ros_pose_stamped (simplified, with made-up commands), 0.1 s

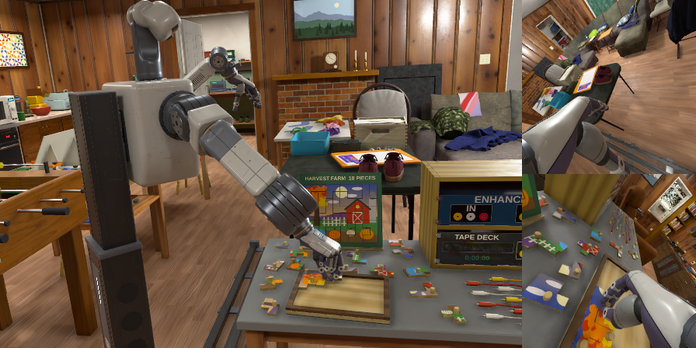R 357 -366 34, 2 -3 -100, 59 -81 3, 3, tips 14 38 124, 23 55 125, 6 57 125, -10 42 58, -22 41 52. L 550 295 446, 0 0 -100, -100 0 0, 96, tips 15 12 123, 21 -106 124, 4 -106 125, -13 -107 122, -28 -104 102. Base. Camera -387 -1172 611, 54 80 -25, 82 -57 -6
right_pose: {position: {x: 0.3575, y: -0.3663, z: 0.0344}, orientation: {x: 0.951, y: 0.309, z: 0.004, w: 0.016}}
right_gripper: {position: 0.0029}
right_thumb: {thumb_x: 0.0138, thumb_y: 0.0383, thumb_z: 0.1240}
right_index: {index_x: 0.0235, index_y: 0.0554, index_z: 0.1255}
right_middle: {middle_x: 0.0057, middle_y: 0.0570, middle_z: 0.1250}
right_ring: {ring_x: -0.0098, ring_y: 0.0424, ring_z: 0.0577}
right_little: {little_x: -0.0217, little_y: 0.0409, little_z: 0.0525}
left_pose: {position: {x: 0.5505, y: 0.2955, z: 0.4464}, orientation: {x: 0.707, y: -0.707, z: 0.000, w: 0.000}}
left_gripper: {position: 0.0960}
left_thumb: {thumb_x: 0.0151, thumb_y: 0.0120, thumb_z: 0.1231}
left_index: {index_x: 0.0211, index_y: -0.1057, index_z: 0.1242}
left_middle: {middle_x: 0.0040, middle_y: -0.1062, middle_z: 0.1253}
left_ring: {ring_x: -0.0125, ring_y: -0.1069, ring_z: 0.1215}
left_little: {little_x: -0.0281, little_y: -0.1044, little_z: 0.1022}
base: {forward: 0.0000, left: 0.0000, turn_left: 0.000}

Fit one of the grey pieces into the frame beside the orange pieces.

right_pose: {position: {x: 0.3575, y: -0.3663, z: 0.0334}, orientation: {x: 0.954, y: 0.301, z: 0.004, w: 0.017}}
right_gripper: {position: 0.0000}
right_thumb: {thumb_x: 0.0143, thumb_y: 0.0408, thumb_z: 0.1235}
right_index: {index_x: 0.0235, index_y: 0.0539, index_z: 0.1250}
right_middle: {middle_x: 0.0057, middle_y: 0.0555, middle_z: 0.1245}
right_ring: {ring_x: -0.0101, ring_y: 0.0417, ring_z: 0.0580}
right_little: {little_x: -0.0214, little_y: 0.0409, little_z: 0.0524}
left_pose: {position: {x: 0.5506, y: 0.2956, z: 0.4464}, orientation: {x: 0.707, y: -0.707, z: 0.000, w: 0.000}}
base: {forward: -0.0001, left: 0.0000, turn_left: 0.000}
